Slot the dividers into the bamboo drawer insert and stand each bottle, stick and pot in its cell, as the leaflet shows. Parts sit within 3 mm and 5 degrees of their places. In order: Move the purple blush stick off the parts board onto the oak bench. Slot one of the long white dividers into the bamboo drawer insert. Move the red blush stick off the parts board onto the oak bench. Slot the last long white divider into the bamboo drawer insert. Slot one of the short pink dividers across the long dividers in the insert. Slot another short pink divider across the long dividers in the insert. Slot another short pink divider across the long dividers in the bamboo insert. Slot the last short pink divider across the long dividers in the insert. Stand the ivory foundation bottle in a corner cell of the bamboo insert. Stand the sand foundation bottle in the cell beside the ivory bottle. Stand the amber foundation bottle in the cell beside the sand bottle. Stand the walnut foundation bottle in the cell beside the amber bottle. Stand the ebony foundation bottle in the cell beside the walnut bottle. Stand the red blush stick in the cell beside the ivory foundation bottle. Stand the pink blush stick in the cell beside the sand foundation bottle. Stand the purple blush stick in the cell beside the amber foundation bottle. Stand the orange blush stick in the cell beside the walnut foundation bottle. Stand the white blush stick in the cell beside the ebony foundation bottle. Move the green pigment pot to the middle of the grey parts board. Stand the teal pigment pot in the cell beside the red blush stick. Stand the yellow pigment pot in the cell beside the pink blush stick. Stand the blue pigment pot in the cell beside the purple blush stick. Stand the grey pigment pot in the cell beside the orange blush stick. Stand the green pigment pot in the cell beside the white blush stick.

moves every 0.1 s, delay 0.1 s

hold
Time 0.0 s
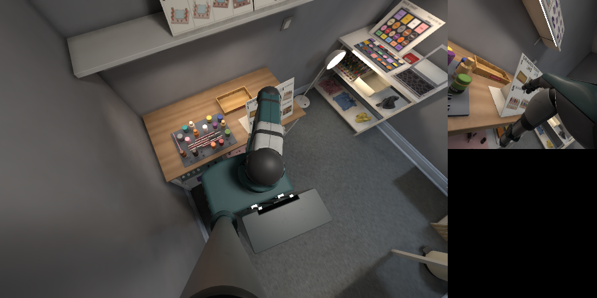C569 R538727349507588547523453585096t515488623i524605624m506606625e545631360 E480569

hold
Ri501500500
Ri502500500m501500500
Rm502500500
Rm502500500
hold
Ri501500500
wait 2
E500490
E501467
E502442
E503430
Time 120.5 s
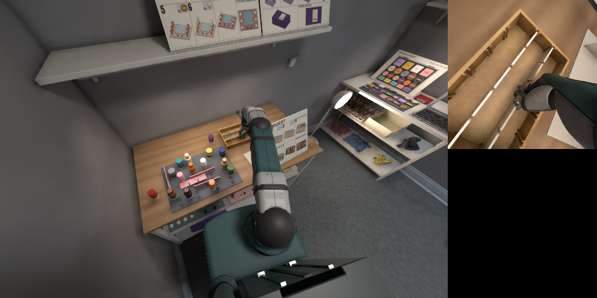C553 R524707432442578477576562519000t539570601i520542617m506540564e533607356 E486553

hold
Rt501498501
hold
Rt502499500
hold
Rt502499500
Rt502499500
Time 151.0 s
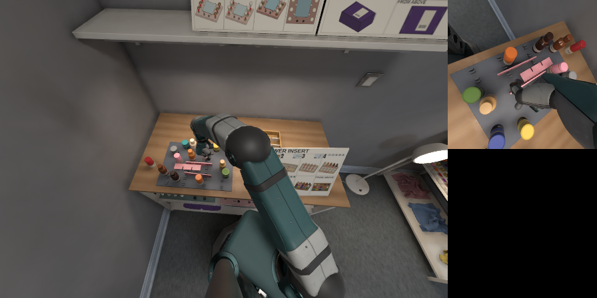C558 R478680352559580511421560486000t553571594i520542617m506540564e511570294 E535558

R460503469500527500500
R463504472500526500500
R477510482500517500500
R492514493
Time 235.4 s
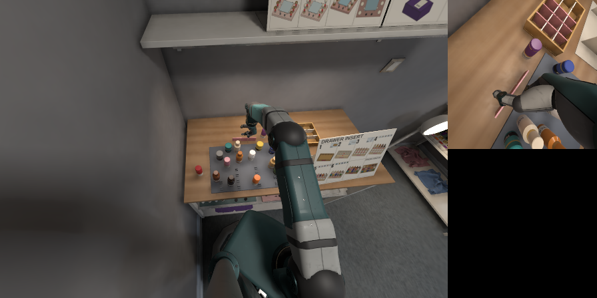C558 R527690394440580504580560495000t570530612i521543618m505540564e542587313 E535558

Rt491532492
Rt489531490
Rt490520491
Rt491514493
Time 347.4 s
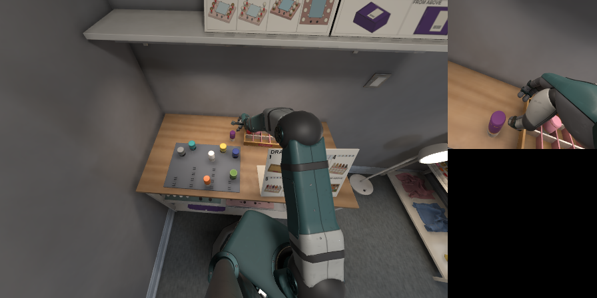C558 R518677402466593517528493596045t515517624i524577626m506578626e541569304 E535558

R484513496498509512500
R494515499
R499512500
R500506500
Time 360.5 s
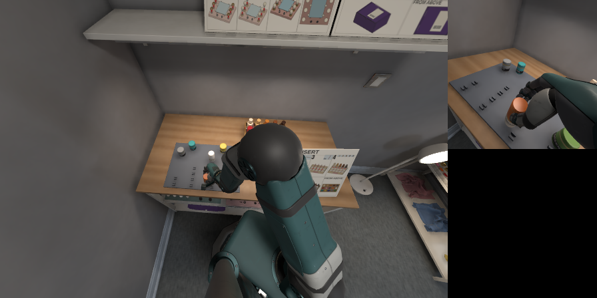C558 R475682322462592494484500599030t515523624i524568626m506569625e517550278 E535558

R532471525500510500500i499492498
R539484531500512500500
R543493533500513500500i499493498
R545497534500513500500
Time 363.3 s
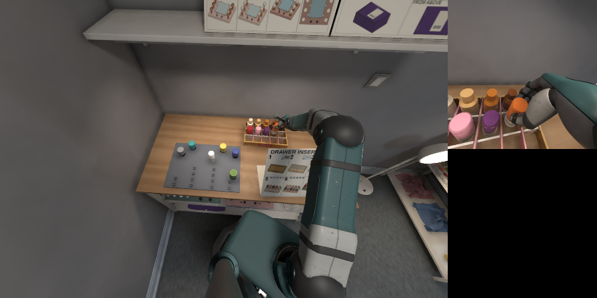C558 R582681406470592525564500576029t515523624i524568625m506569625e567574306 E535558

R500500499
hold
hold
R500501500499498498500
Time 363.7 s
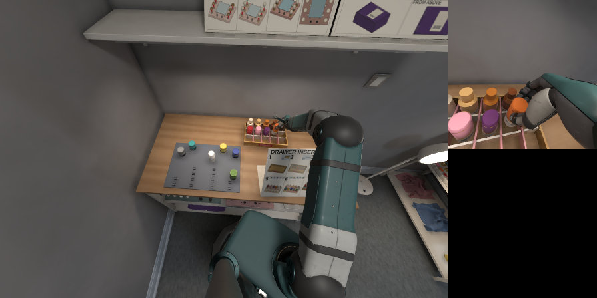C558 R582681406470592525564500576029t515523624i524568625m506569625e567574306 E535558

R499503500499496497500
R498507500499496497500
R499511500499497497500
R500518500499498498500
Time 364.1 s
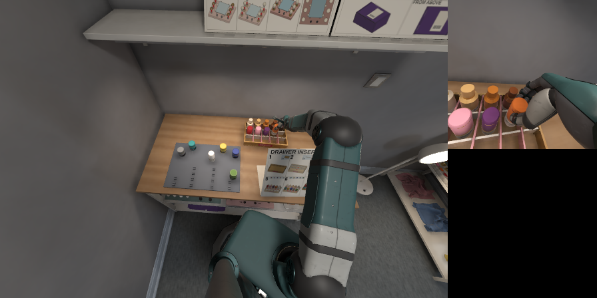C558 R582683406473593523561499579029t515523624i524568625m506569625e567575307 E535558

R500523500
R500520500500500500500
R500512500
R500505500
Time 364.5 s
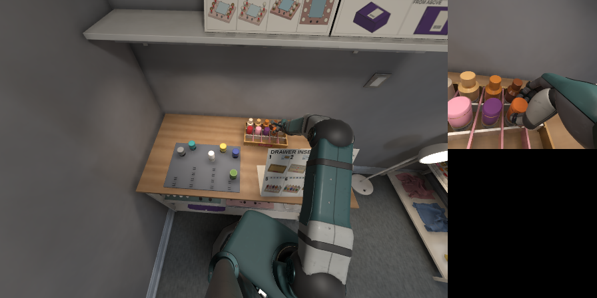C558 R582691406474594521559499580029t515523624i524568625m506569625e568581309 E535558

Rt502513498m500493498
hold
hold
Rt501507499i500497500m500497499
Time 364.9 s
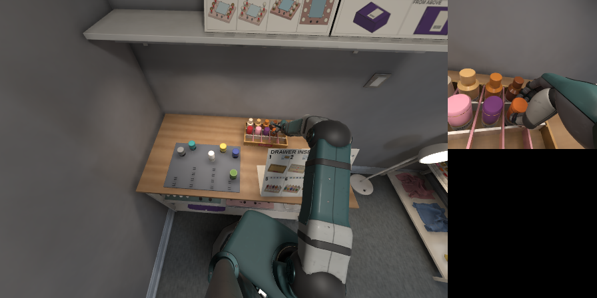C558 R581693406474594521560499580030t516523625i524568625m506569625e568582310 E535558

Rt499500500i500501500m500501500
Rt499498500i500502500m500503500
Rt499496500i500504500m500504500
Rt499493499i500508500m500507500
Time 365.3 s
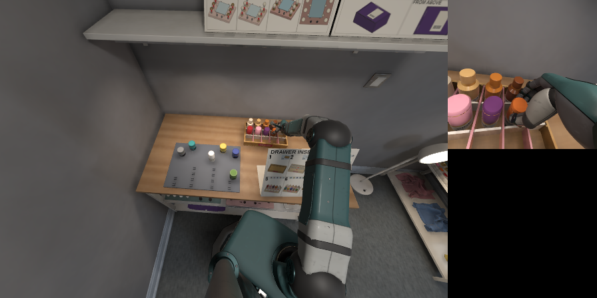C558 R582693406474594521560499580033t516522625i524570626m506570625e568582310 E535558

Rt500495499
Rt500497500
hold
hold
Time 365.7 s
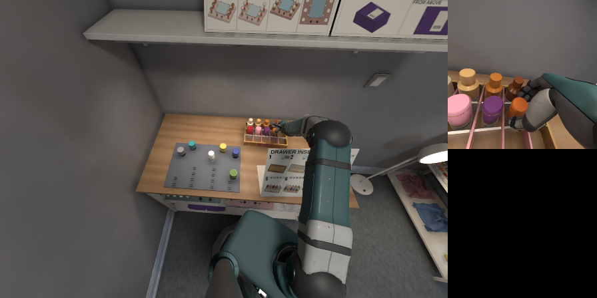C558 R582693406474594521560499580045t515516624i524577626m506577625e568582310 E535558

Rt500501500
R499494500
R497483499
R489475495500499500500
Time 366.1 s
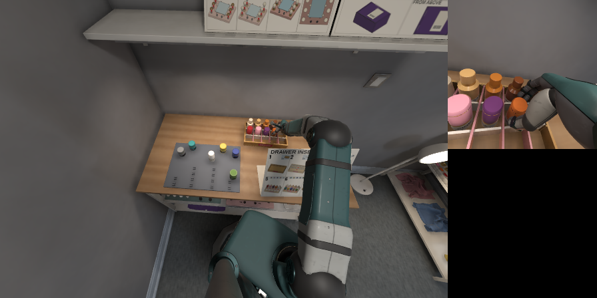C558 R581692406474594521560499580045t515516624i524577626m506577625e567581309 E535558

R475472488500497501500
R463477484500495501500
R455487481500494501500
R451495480501494501500
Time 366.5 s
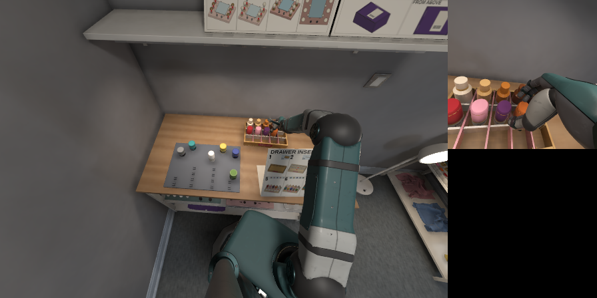C558 R572681402472594521556499583045t515517624i524577626m506577625e563570305 E535558

R451497480501494502500
R450497479500493502500
R450497479500493501500
R450497479500493501500
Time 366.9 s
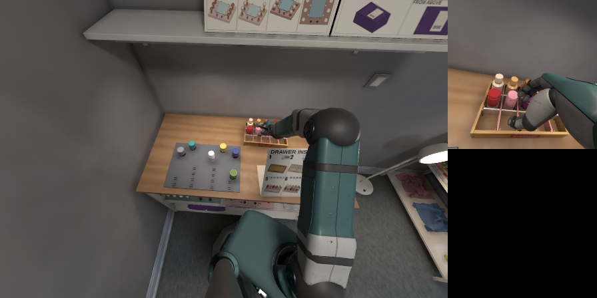C558 R551679393468593519548499588045t515517624i524577626m506577625e554563301 E535558

R450496480500493502500
R450496479500492502500
R450496479500492501500
R450497479500492501500
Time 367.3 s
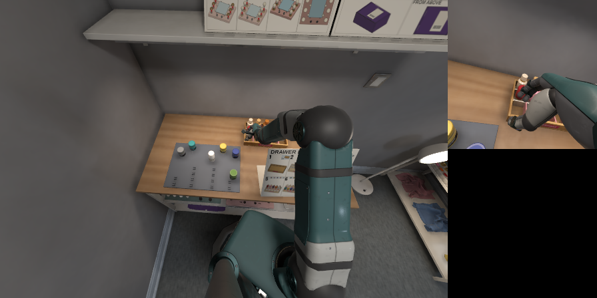C558 R530678383464592516538499592045t515517624i524577626m506577625e545558297 E535558

R449497480500492502500
R449496480500491502500
R450496479500491501500
R450496479500491502500
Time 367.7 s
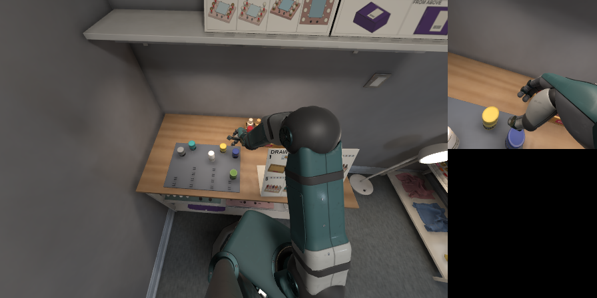C558 R509676374461591511526499597045t515517624i524577626m506577625e536556293 E535558

R450497479500491502500
R451500479500491502500
R454505480499492502500
R466510485499494501500
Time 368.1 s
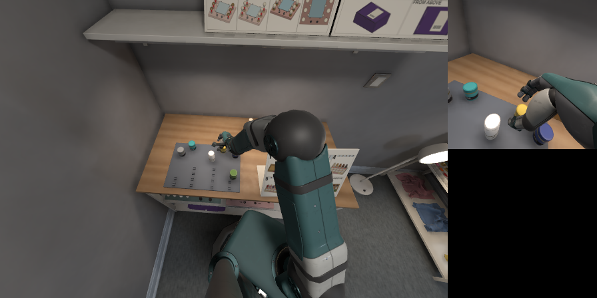C558 R488675365458591506513499599045t515517624i524577626m506577625e527555290 E535558

R483515493500497501500
R494514498
R498508499
R499503499
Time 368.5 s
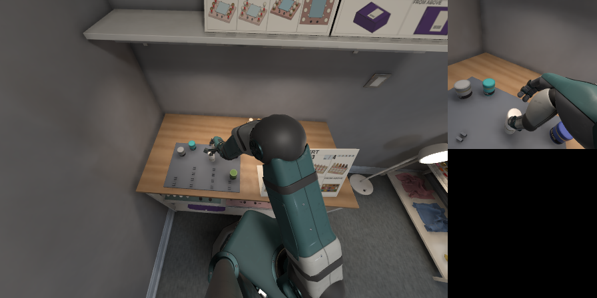C558 R479681361457590503507500600045t515517624i524577626m506577625e522558291 E535558

hold
hold
hold
R500507500
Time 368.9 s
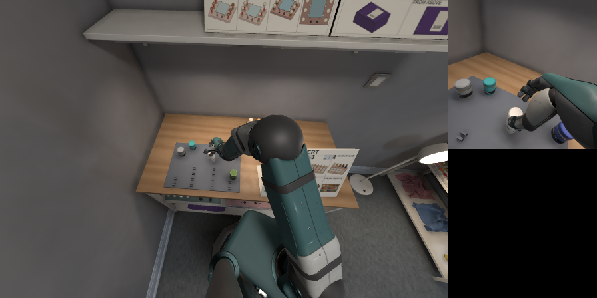C558 R479681361456590503507500600045t515517624i524577626m506577625e522559291 E535558

R500514499
R500518500
R500519500
R501517499
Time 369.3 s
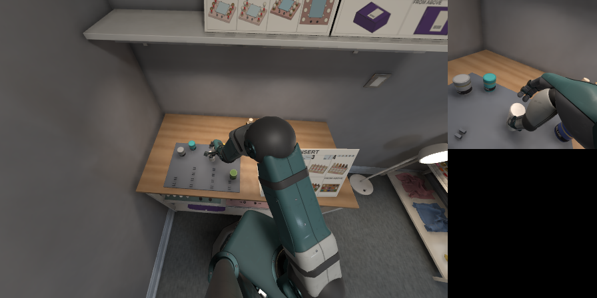C558 R479688361456590503507500600045t515517624i524577626m506577625e520562294 E535558

R501513499
R501507500
hold
hold
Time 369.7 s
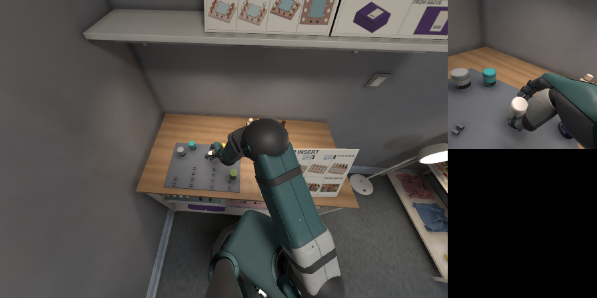C558 R479692361456590503507500600045t515517624i524577626m506577625e519567296 E535558

hold
Rt500505500i500494500m500495500
hold
Rt500505500i500494500m500495500
Rt500504500i500494500m500495500
Rt500504500i500494500m500495500
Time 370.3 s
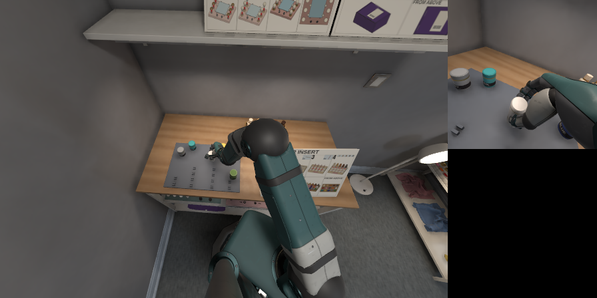C558 R479692361456590503507500600036t515521624i524572626m506572625e519567297 E535558

Rt500499500i500499500m500495500
Rt500503499i499498499m500500499
R500500500t500509498i499496499m500498499
Rt501514497i499493498m500497498
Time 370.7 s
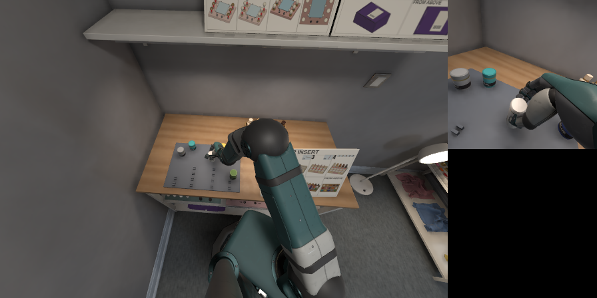C558 R479692361456590503507500600033t515521625i524569626m506569625e519567297 E535558

Rt501514497m500495498
R500493500i499492498
R500482500m500495499
R505470502500501500500
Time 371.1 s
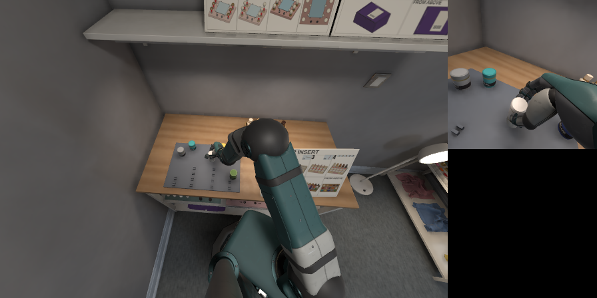C558 R479691361456590503507500600030t515523624i524568625m507569624e519566296 E535558

R514460504500503500500
R526461508500505500500
R538472513500508500500
R545484517500509500500
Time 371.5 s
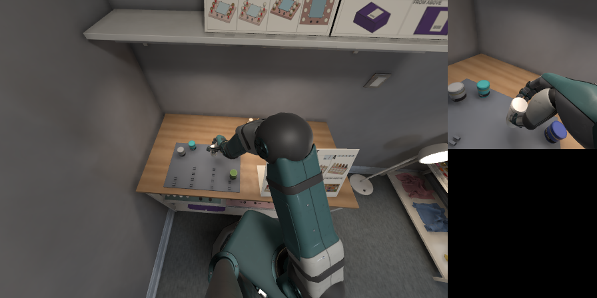C558 R485676363457590505512500599030t515523624i524568625m507569625e526555290 E535558

R549491518499510500500
R551494518500511500500
R552495518500510500500
R552496518500510499500
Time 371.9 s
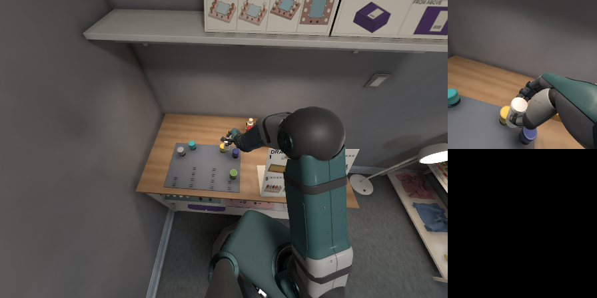C558 R505671371457590512527500596030t515523624i524568625m507569625e535552289 E535558

R552495519500510499500
R553495519500510500500
R553495518500510500500
R552495518500510500500
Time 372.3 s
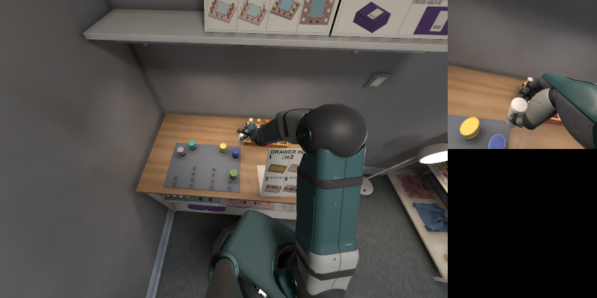C558 R527669379460590518541500591030t515523624i524568625m507569625e544552291 E535558

R552495518500510500500
R552495518500509500500
R553495518501509499500
R553495517501509500500
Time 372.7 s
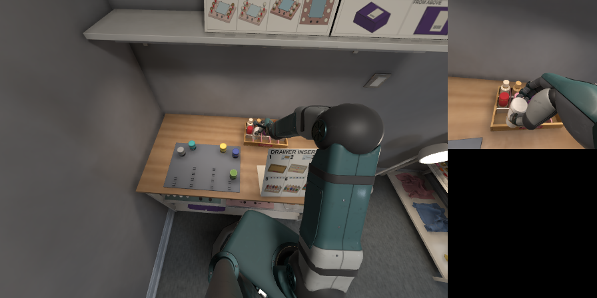C558 R548667387463590523554501584030t515523624i524568625m507569625e553553293 E535558

R552495517500509500500
R552495518500508500500
R552495518500508499500
R551498517500508500500
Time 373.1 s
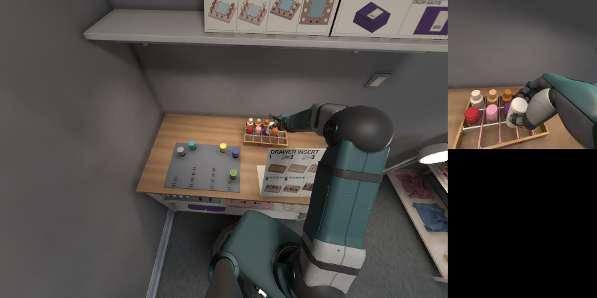C558 R570665396466590528565501576030t515523624i524568625m507569625e561557295 E535558

R551505517501507500500
R543518514501506499500
R531533509500504500500
R517537505500502500500
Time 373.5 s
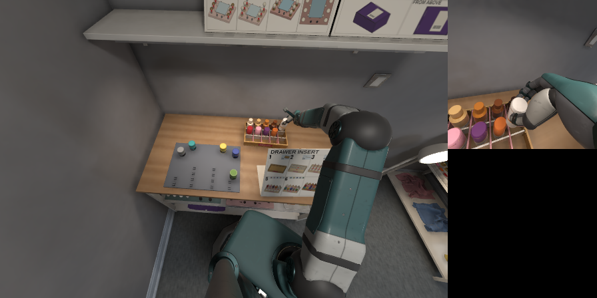C558 R589666403469590531572500570030t515523624i524568625m507569625e570565300 E535558

R507529502
R502517499
R501508498
R501503499
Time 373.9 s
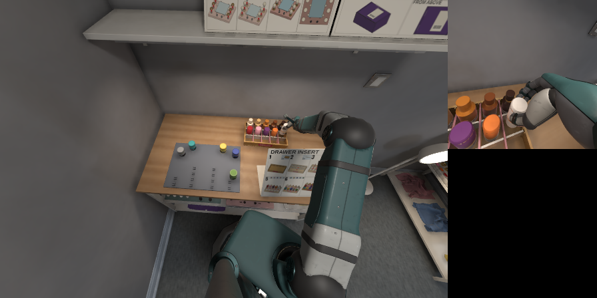C558 R595680405470590531573500568030t515523624i524568625m507569625e573574305 E535558

hold
R500501500500500500500
R500500500
hold
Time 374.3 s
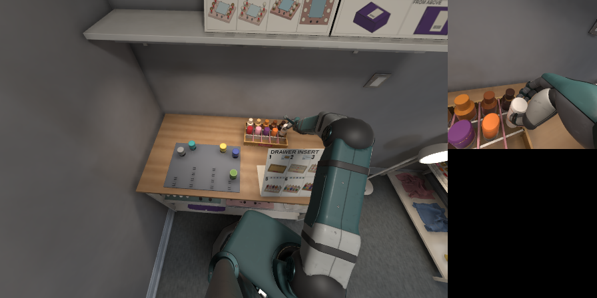C558 R595681405471590532574500568030t515523624i524568625m507569625e573575305 E535558

R500503500
R500508500499498498500
R500516501
R500522501500499499500
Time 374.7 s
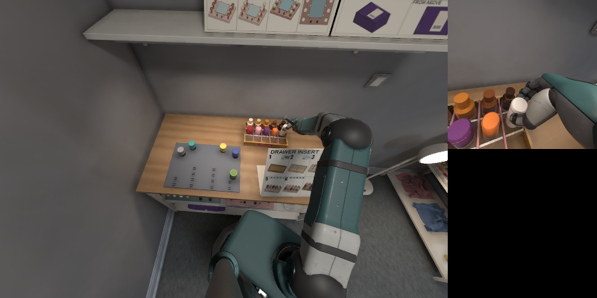C558 R596683405471591531573500569030t515523624i524568625m507569625e573576306 E535558

R500522500
R500516500
R500509499
hold
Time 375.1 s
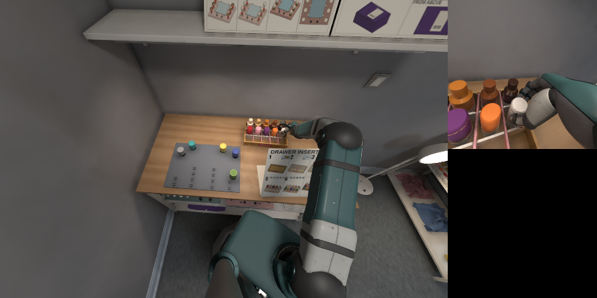C558 R595692405472591530572499569030t515523624i524568625m507569625e574582308 E535558

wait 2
R500500500t501506499i500497499m500497499
Rt501500500i500499500m500499500
Rt500498500i500502500m500502500
Rt500496500i500504500m500505500
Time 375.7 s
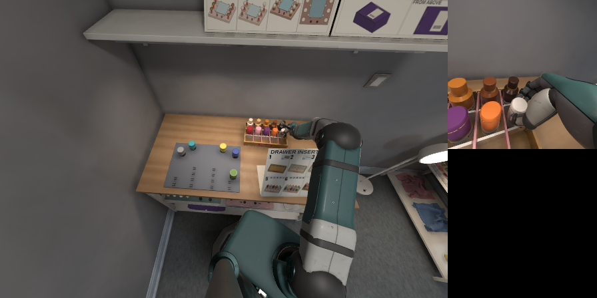C558 R595693405472591531572499569031t516522624i524569625m507569625e574583308 E535558

Rt499494500i500509500m500508500
hold
Rt500498500i499504500
hold
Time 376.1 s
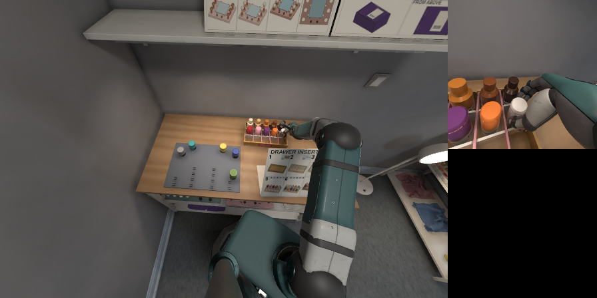C558 R595693405472591531572499569044t515516624i524576625m507576625e574583308 E535558

hold
hold
R500493500
R500481500
R499467499
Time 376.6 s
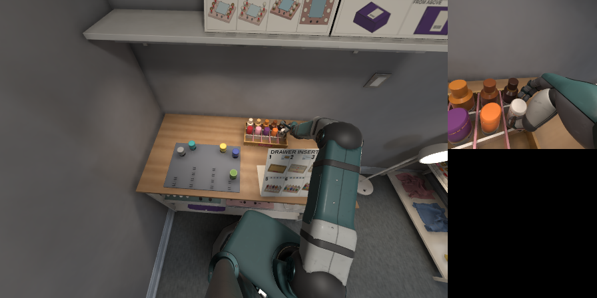C558 R595691405472591531572499569045t515516624i523577625m507577625e574582308 E535558

R496454496499499499500
R487453489498496498500
R474462479497493497500
R464477472495490496500
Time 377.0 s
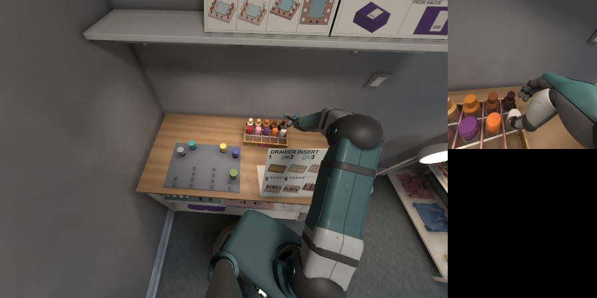C558 R591672401472592528569499572045t515516624i523577625m507577625e571569302 E535558

R459490468494488495500
R456498466495487495500
R455500465495486495500
R454500465495485495500
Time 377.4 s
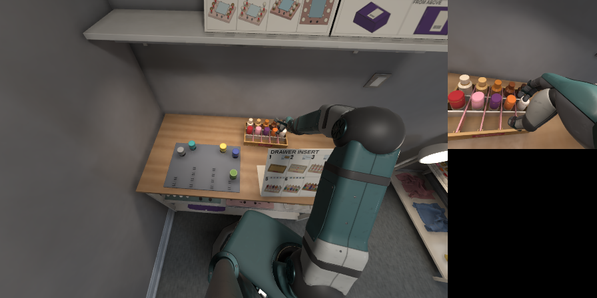C558 R575668386475595517555499583045t515516624i523577625m507577625e564556294 E535558

R454500465495485495500
R454501465495484495500
R454501465495484495500
R453500465495483495500
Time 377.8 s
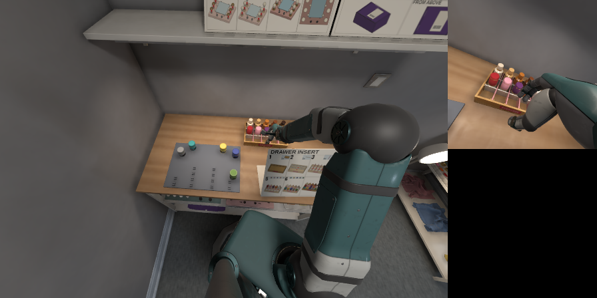C558 R556668371481598506535501594045t515516624i523577625m507577625e556548287 E535558

R453500465495482495500
R453500465496482495500
R454500465496482495500
R455501466497481495500
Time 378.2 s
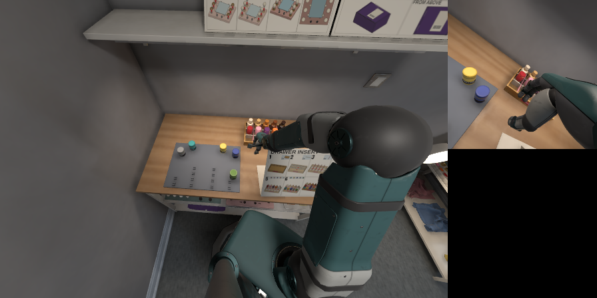C558 R537668355489599496510505599045t515516624i523577625m507577625e548542279 E535558

R456501467497481495500
R457503468497481495500
R458509468497481495500
R463521472498484496500
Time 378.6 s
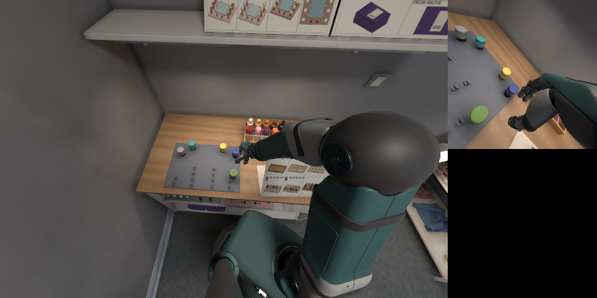C558 R521669341499600490482509598045t515516624i523577625m507577625e542539273 E535558

R472536479498488498500
R482540488499493499500
R491532495
R496519498500499500500
